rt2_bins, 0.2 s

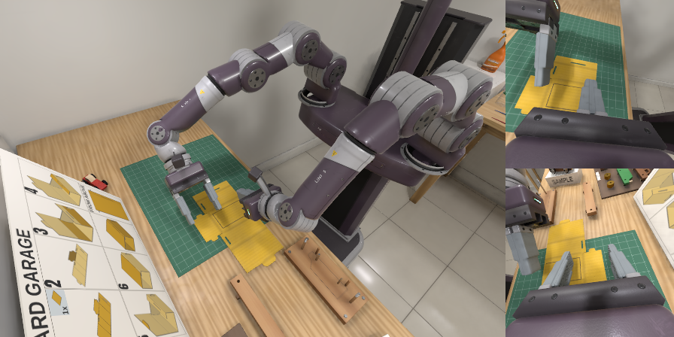R 593 -102 64, 5 82 -57, 99 -9 -5, 66. L 478 -87 63, -8 -82 -57, -100 9 1, 0. Base. Camera 791 235 621, -51 -48 -71, -74 67 8

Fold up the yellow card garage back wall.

0 128 128 123 128 128 128 76 128 128 123 128 128 128 254 128 128 128
